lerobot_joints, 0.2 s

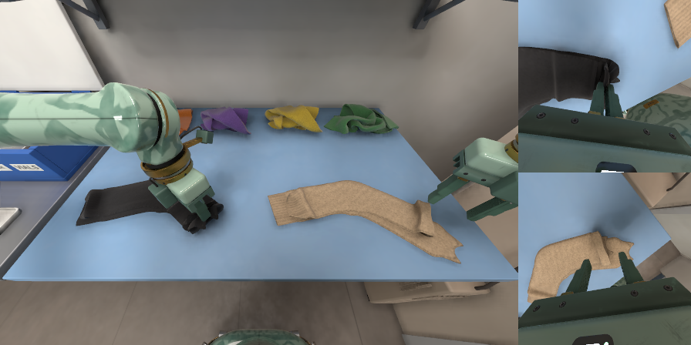R joints 119 86 -84 133 -123 126 -142, 399 -363 885, 1 0 -100, -58 -82 -1, 50. L joints 117 43 -94 129 132 -95 73, 407 119 838, -12 -15 -98, -63 -75 20, 5. Torso joints 144. Base. Head 0 50. Camera 239 0 1168, 64 0 -77, 0 -100 0
{"right_j1.pos": 119.2, "right_j2.pos": 86.2, "right_j3.pos": -83.9, "right_j4.pos": 132.6, "right_j5.pos": -123.3, "right_j6.pos": 125.9, "right_j7.pos": -141.8, "right_grip.pos": 46, "left_j1.pos": 117.5, "left_j2.pos": 43.5, "left_j3.pos": -94.2, "left_j4.pos": 129.5, "left_j5.pos": 132.0, "left_j6.pos": -94.7, "left_j7.pos": 73.1, "left_grip.pos": 5, "t1.pos": 143.7, "forward.pos": 0.0, "left.pos": 0.0, "turn_left.pos": 0.0, "pan.pos": 0.0, "tilt.pos": 50.0}

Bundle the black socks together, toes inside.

{"right_j1.pos": 119.1, "right_j2.pos": 86.2, "right_j3.pos": -83.9, "right_j4.pos": 132.6, "right_j5.pos": -123.4, "right_j6.pos": 125.9, "right_j7.pos": -141.7, "right_grip.pos": 46, "left_j1.pos": 115.2, "left_j2.pos": 47.4, "left_j3.pos": -91.8, "left_j4.pos": 126.2, "left_j5.pos": 137.0, "left_j6.pos": -94.0, "left_j7.pos": 65.3, "left_grip.pos": 0, "t1.pos": 143.7, "forward.pos": 0.1, "left.pos": 0.1, "turn_left.pos": 0.0, "pan.pos": 0.0, "tilt.pos": 50.0}
